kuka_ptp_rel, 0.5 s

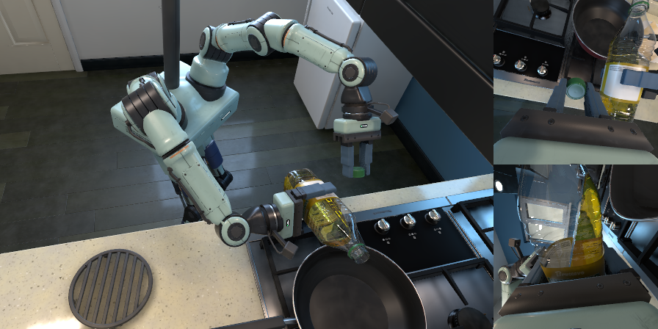R joints 33 35 12 83 81 66 119, 560 -248 1070, 64 77 0, 26 -22 -94, 81. L joints -44 58 -42 37 34 61 151, 583 -143 1104, 42 -44 -79, -68 -73 5, 35. Torso joints 327. Camera 583 -732 1702, -28 58 -76, 85 52 8

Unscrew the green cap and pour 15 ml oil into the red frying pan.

R: PTP_REL {A1 -0.17, A2 0.02, A3 -0.24, A4 0.07, A5 0.18, A6 -0.03, A7 6.75}
R: GRIP(78.2)
L: PTP_REL {A1 4.07, A2 3.65, A3 2.39, A4 -3.00, A5 3.40, A6 -4.82, A7 1.77}
L: GRIP(29.5)
